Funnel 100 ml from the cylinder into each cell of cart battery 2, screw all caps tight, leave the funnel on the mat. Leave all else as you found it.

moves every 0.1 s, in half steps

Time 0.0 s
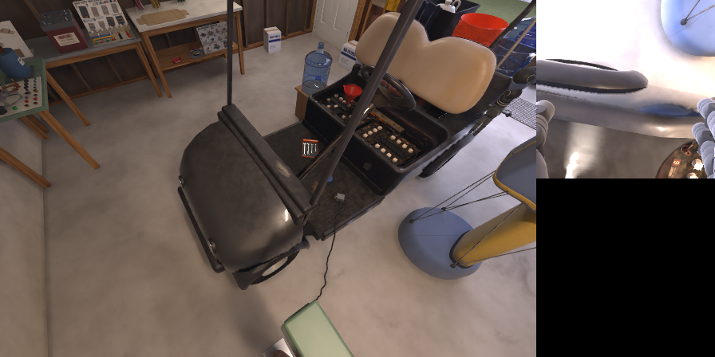C554 R866764551500600500422500437152t500408677i515590678m485590678e970659554

R498496498
B496501500
R498498498 B485502500
B472503500
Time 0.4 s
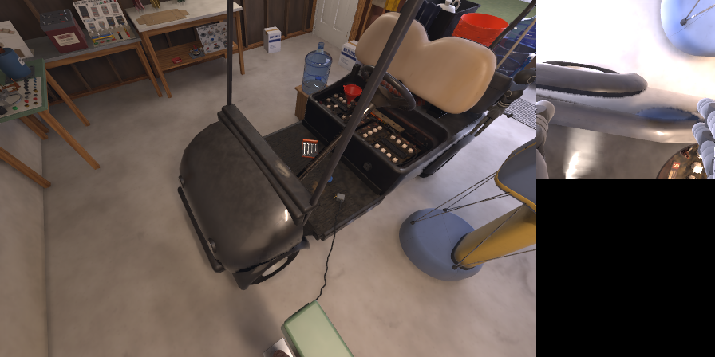C554 R868764548500600500422500437152t500408677i515590678m485590678e972659551

B460505500
B450507499
B444507499
B442507499
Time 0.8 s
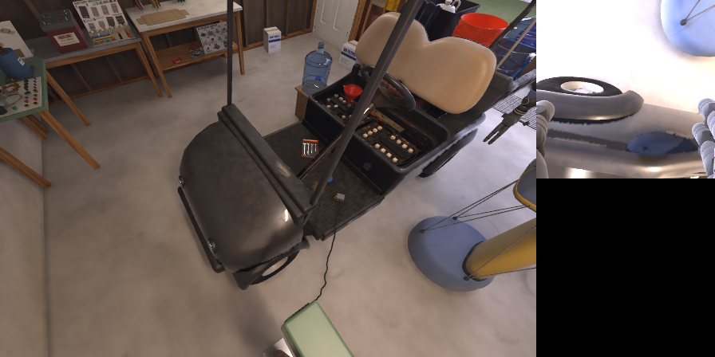C554 R881764527500600500422500437152t500408677i515590678m485590678e984659533

B444507499
B450507499
B459506499
B471504499
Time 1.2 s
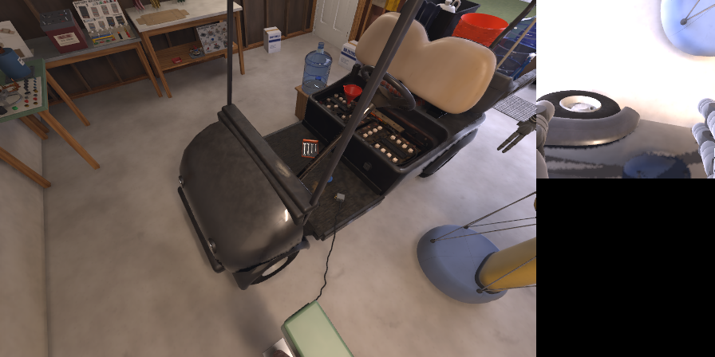C554 R892764510500600501422500437152t500408677i515590678m485590678e995659514

B484502500
B495501502
B499504507
B499509515
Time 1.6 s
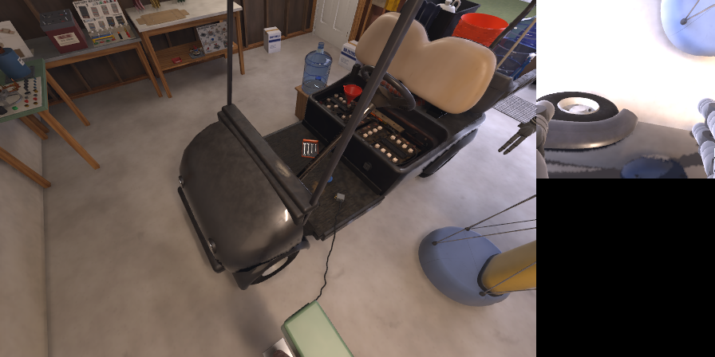C554 R890764508500600500423500436152t500408677i515590678m485590678e995659511

B497514523
B496519529
B496523536
B494527544
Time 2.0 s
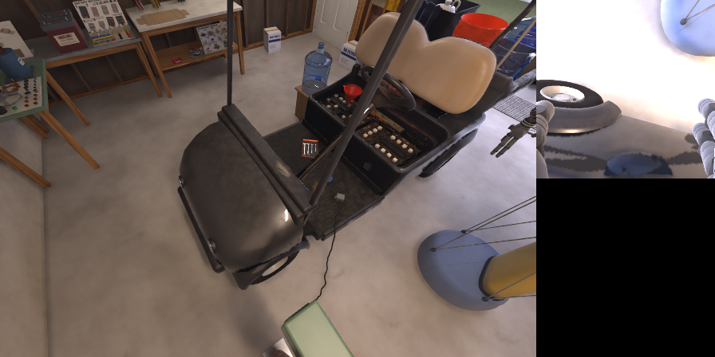C554 R870764502500600500430500429152t500408677i515590678m485590678e977659516

B493531550
B492534555
B491537561
B490540566
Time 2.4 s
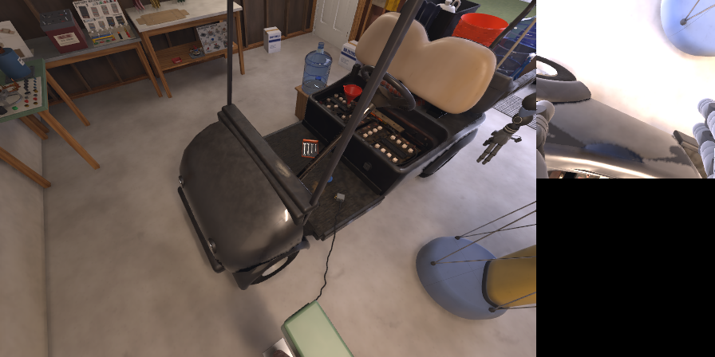C554 R836764489500600500444500417152t500408677i515590678m485590678e940659521

B488543570
B488546573
B488547576
B487548579
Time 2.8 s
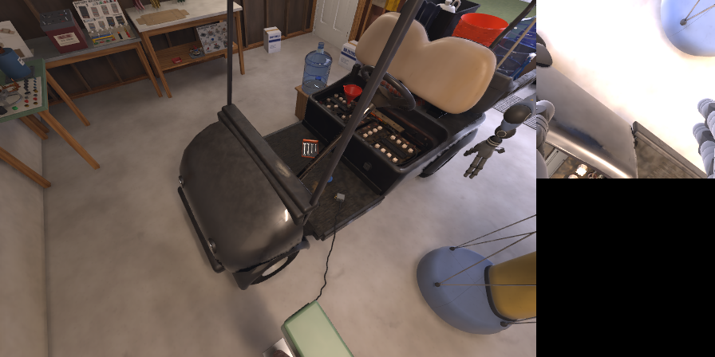C554 R796764462500600500464500407152t500408677i515590678m485590678e891659518

B486550581
B486550581
B486550581
B486550581
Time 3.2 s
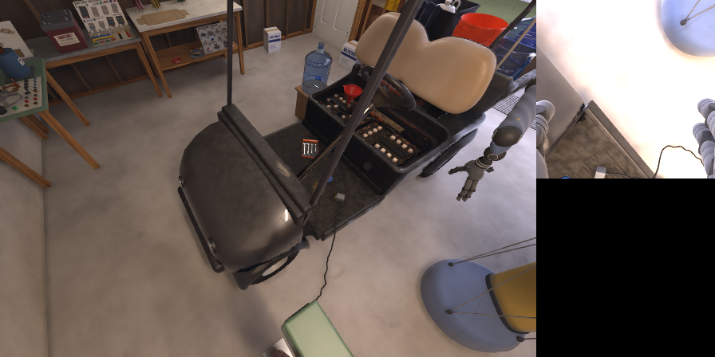C554 R761764424500600500488500401152t500408677i515590678m485590678e840659501

B487549580
B487548579
B487547576
B488545572
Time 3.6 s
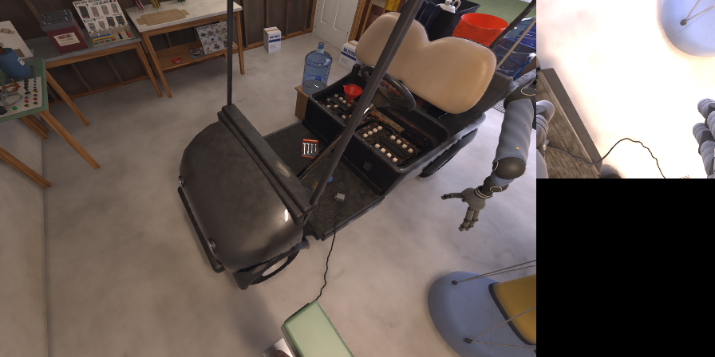C554 R738764380500600500513500401152t500408677i515590678m485590678e795659474

B489542568
B490539564
B491536559
B492533554
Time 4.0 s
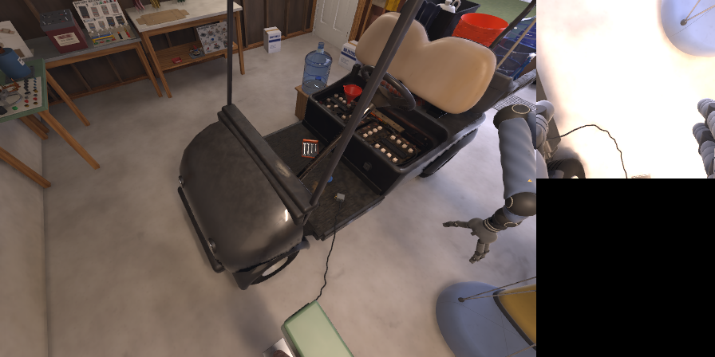C554 R727764342500600500532500405152t500408677i515590678m485590678e764659443

B493530547
B494526541
B495521535
B496517528
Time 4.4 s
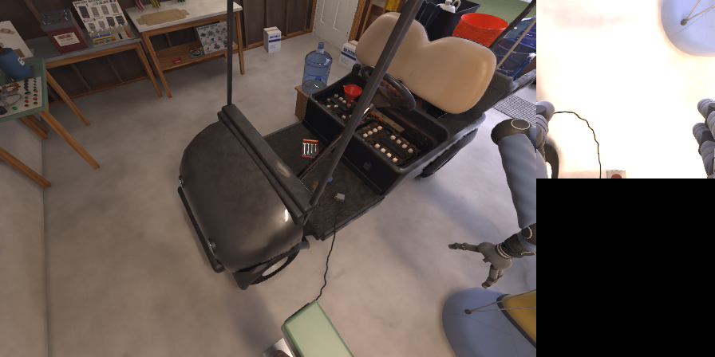C554 R724764317500600500543500410152t500408677i515590678m485590678e747659420

B497513520
B498508512
B499503505
hold
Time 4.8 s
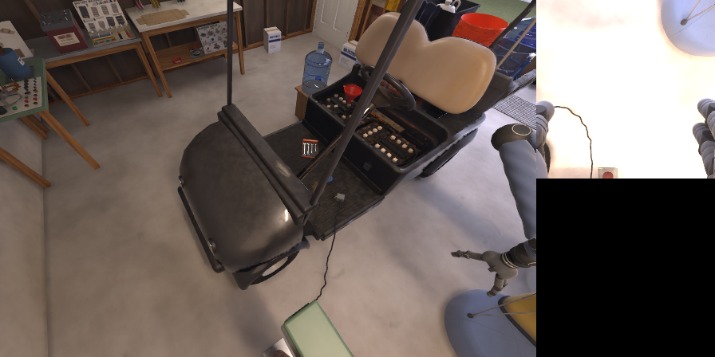C554 R724764310500600500546500411152t500408677i515590678m485590678e742659413

hold
hold
hold
R495498481496506499500
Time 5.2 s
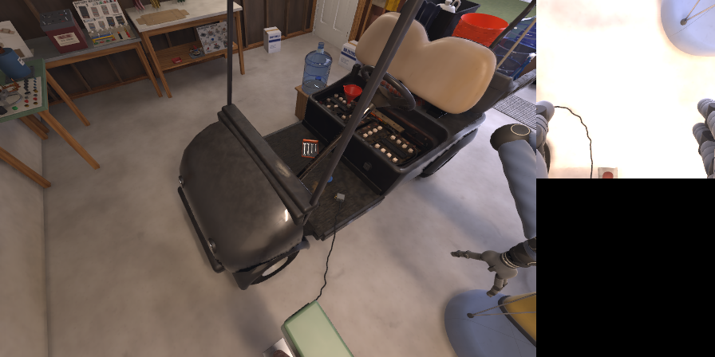C554 R723764310500600500545500411152t500408677i515590678m485590678e742659413

R486498465491512496500
R476500445485518493500
R469500429481524492500
R462496411476528489500
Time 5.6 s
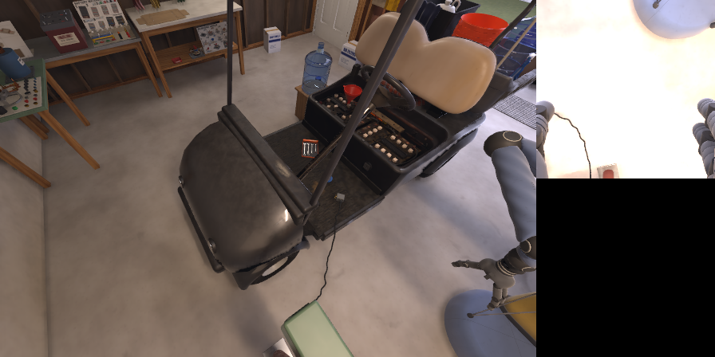C554 R717764296505599487530486406152t500408677i515590678m485590678e739666410

R458492400470532488500
R455488394468532488500
R455486394468532486500
R457484394468532486500
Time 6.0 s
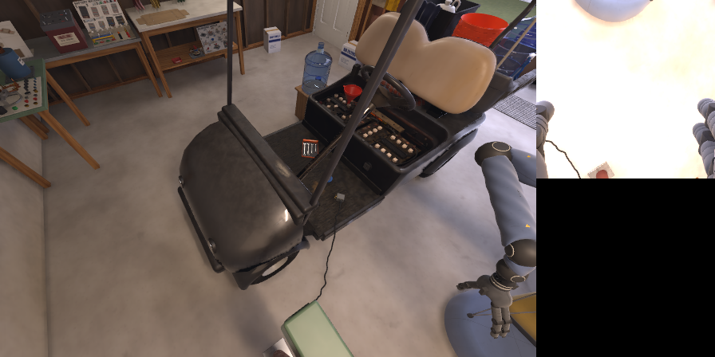C554 R707762272509593463503463407152t500408677i515590678m485590678e735677405

R457482396468532486500
R458480398466534485500
R462480399466534485500
R465480404468532486500
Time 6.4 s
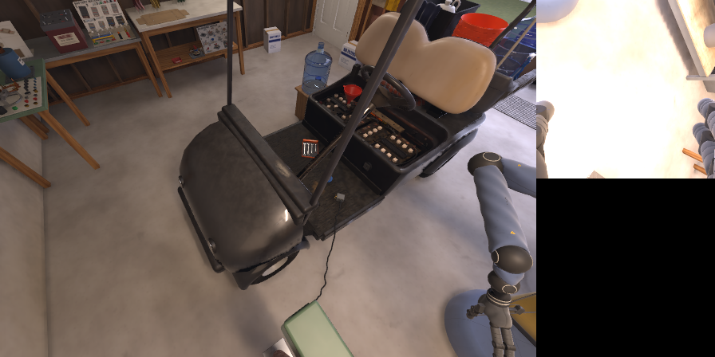C554 R697758249508580440476444421152t500408677i515590678m485590678e732687400

R467482406468532486500
R470482409468534486500
R474482412468534486500
R477480416468534486500
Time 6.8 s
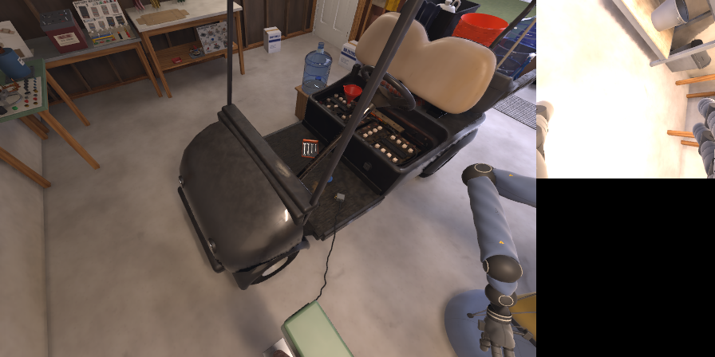C554 R690754228499564423451433444152t500408677i515590678m485590678e731700395

R482482423468536484500
R485480428468536486500e525558488
R487478430468534486500
R488476437468534486500
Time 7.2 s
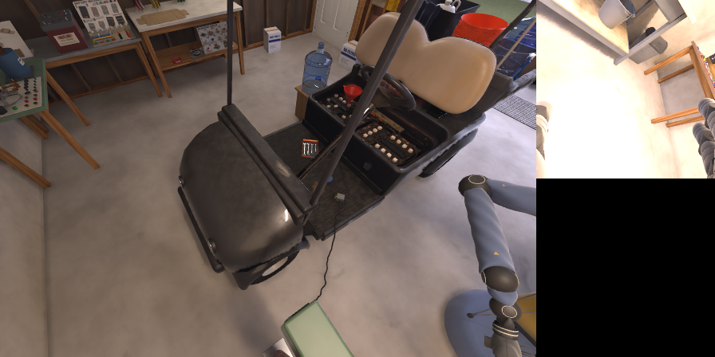C554 R685749212485546412432431476152t500408677i515590678m485590678e735714390

R490474445468536486500
R491472451470536486500
R490470457470536486500
R489466463468536486500
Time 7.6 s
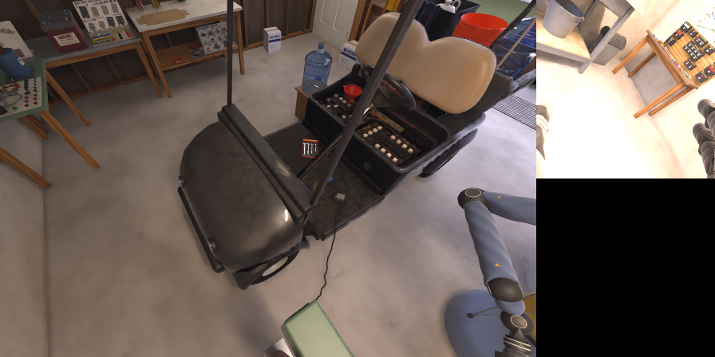C554 R682743202466528410422438510152t500408677i515590678m485590678e742731383

R488464469468536486500
R486460477470536486500
R485458485470536486500
R481458490470536486500
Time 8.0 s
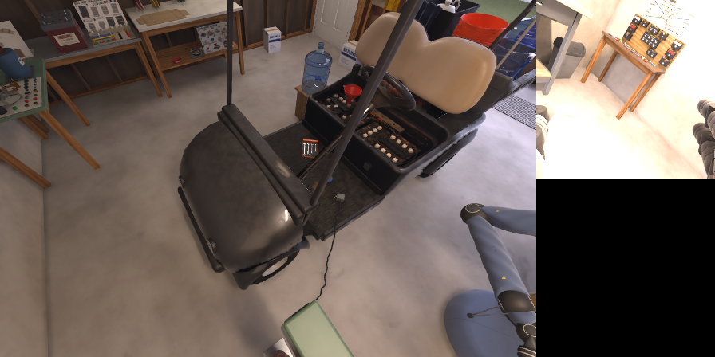C554 R677734197446514417422454543152t500408677i515590678m485590678e753750373

R479458494470536486500e562586430
R476456499470536486500
R475456503470536486500
R473456505472536487500
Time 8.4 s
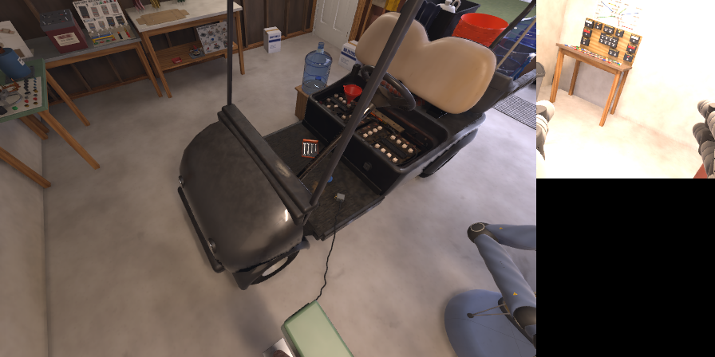C554 R670724198427504431433475570152t500408677i515590678m485590678e765768355

R468458508472536487500e548574385
R470462507474534487500e538560385
R475468503480530490500e538552385
R483476503485522493500e533540400
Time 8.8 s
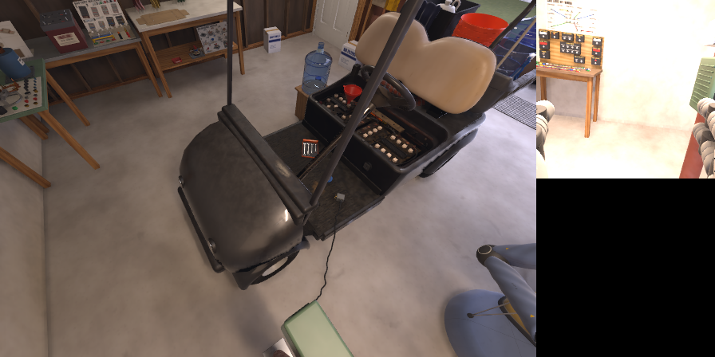C554 R663717199414500448448495585152t500408677i515590678m485590678e773781331

R490484500489516494500e526528426
Re514514458
R500496500
hold
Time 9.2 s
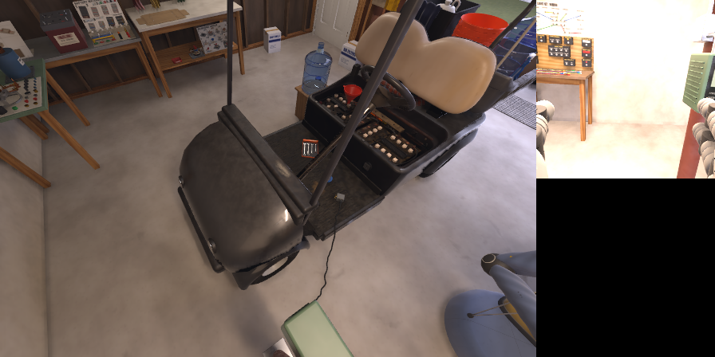C554 R662716200412501453453499588152t500408677i515590678m485590678e776785321

hold
hold
hold
R505496497
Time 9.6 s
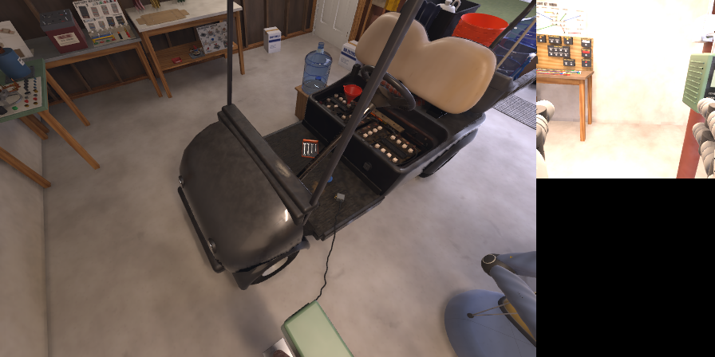C554 R662716200412501453453499588152t500408677i515590678m485590678e776785321

R507494497
hold
hold
R502498498
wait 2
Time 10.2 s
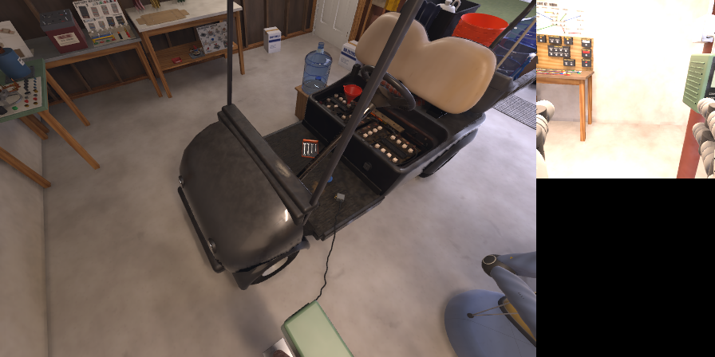C554 R662715199412501453453499588152t500408677i515590678m485590678e777785320

B502501501
B505501501
B509501500
B513501501
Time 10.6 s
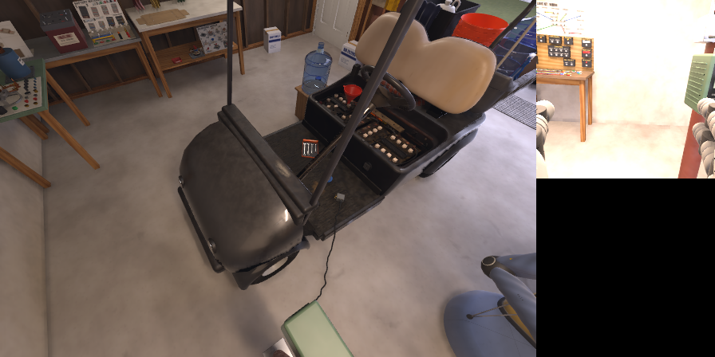C554 R660715197412500453453499588152t500408677i515590678m485590678e775785318

B517502501
B520503501
B523503502
B527503502
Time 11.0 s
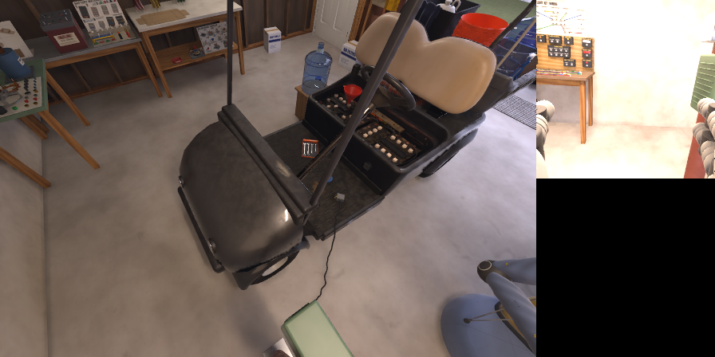C554 R652715191412500452452499588152t500408677i515590678m485590678e767785313

B531503502
B534504503
B537505503
B540505503
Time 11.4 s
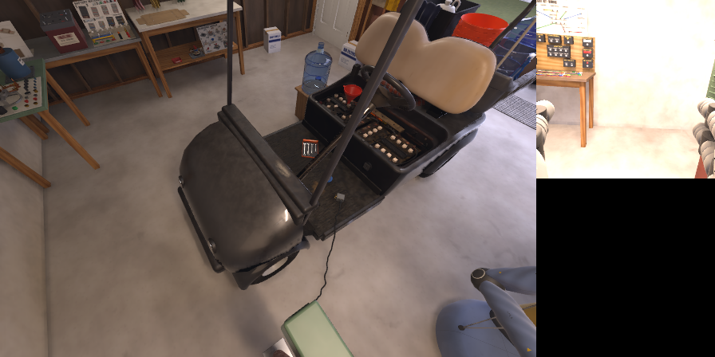C554 R639715180413501451451499587152t500408677i515590678m485590678e754785304

B543505503
B546505503
B549506504
B551506504
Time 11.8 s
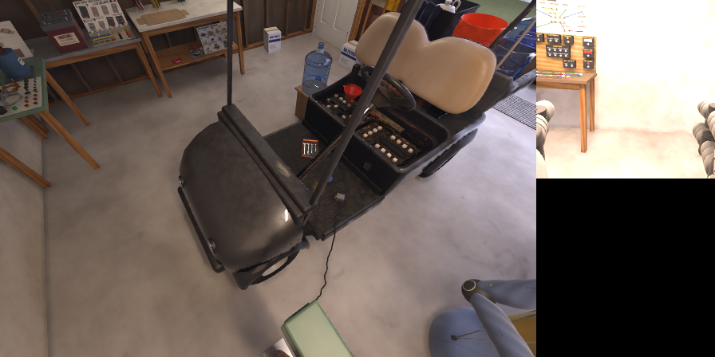C554 R622715166413501450450499587152t500408677i515590678m485590678e736785291

B553506504
B556507504
B558507504
B559507504
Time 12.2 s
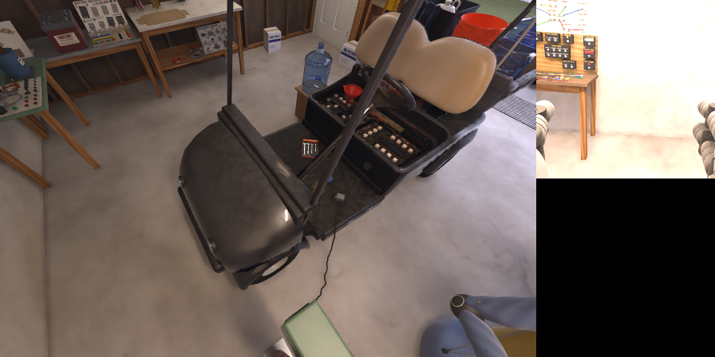C554 R602715149414501449449499586152t500408677i515590678m485590678e715785276

B560508505
B562508505
B564507505
B564507505
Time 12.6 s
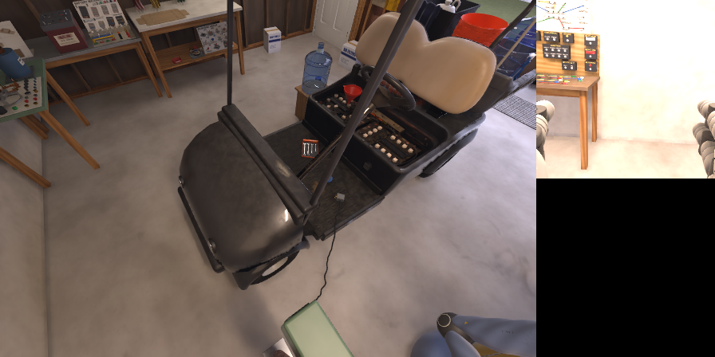C554 R581715129415501448448499585152t500408677i515590678m485590678e692785258

B565508504
B566508504
B566508505
B566508505
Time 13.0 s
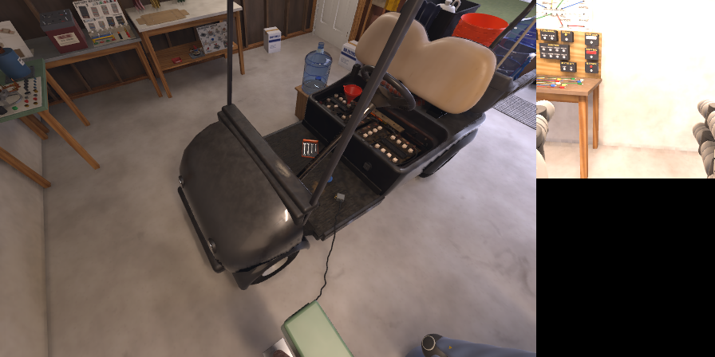C554 R558715108415501447447499585152t500408677i515590678m485590678e667785239

B566508505
B565508505
B564508505
B565508505
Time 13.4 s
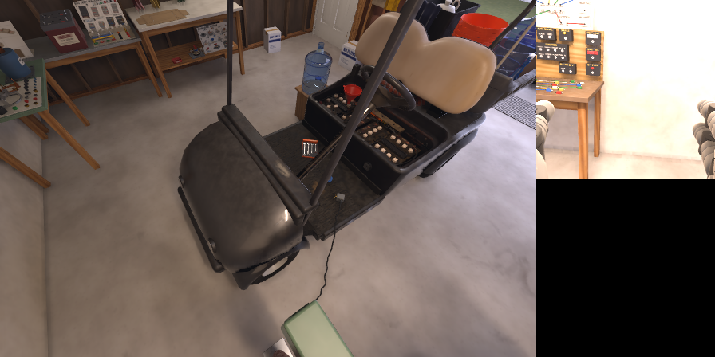C554 R536715088416500446446499584152t500408677i515590678m485590678e643785220

B564508504
B562507504
B560507505
B559507505
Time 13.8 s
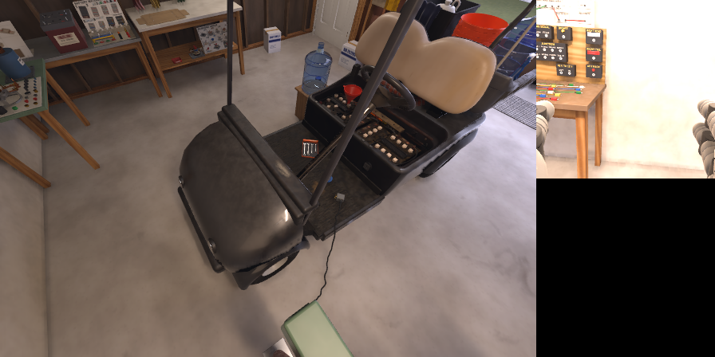C554 R515715067417501444444499583152t500408677i515590678m485590678e620785201

R504496499 B558507504
B556507504
B553507504
B551506504
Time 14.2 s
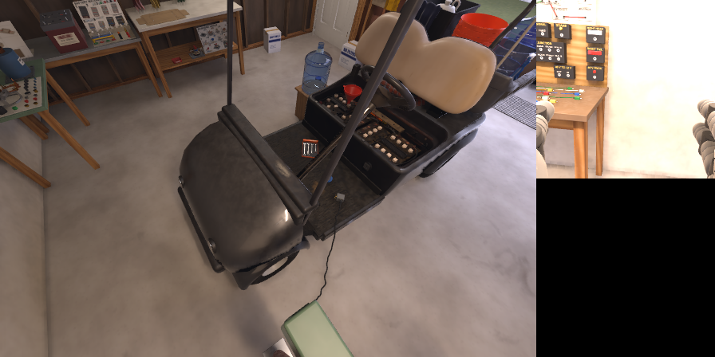C554 R497715049418501443443499582152t500408677i515590678m485590678e600785183

B548506503
B546506503
B543505503
B540504503
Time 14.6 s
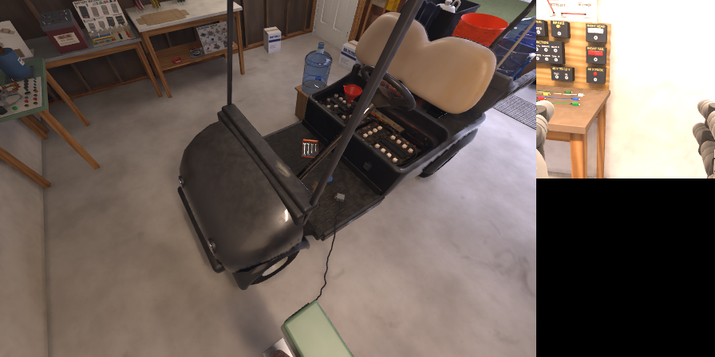C554 R482715034418501443443499582152t500408677i515590678m485590678e583785169

B537504503
B534504502
B530504502
B527503502
